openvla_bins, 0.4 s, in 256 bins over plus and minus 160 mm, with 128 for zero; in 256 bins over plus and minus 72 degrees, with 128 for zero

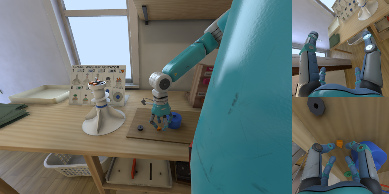R 75 132 464, 10 89 44, 96 -20 19, 39, tips 0 -26 123, 26 0 123, 0 26 123, -26 0 123. L -396 -20 -160, -29 8 95, 96 3 29, 126, tips 0 73 123, 73 0 123, 0 -73 123, -73 0 123. Base. Head -57 26. Camera 370, 0 -90 -43

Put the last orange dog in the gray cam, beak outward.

129 139 131 128 131 129 79 128 128 128 128 128 128 128 128 128 128 128 128 128 128 128 128 128 128 255 128 128 128 128 128 128 128 128 128 128 128 128 128 128 128 128 128
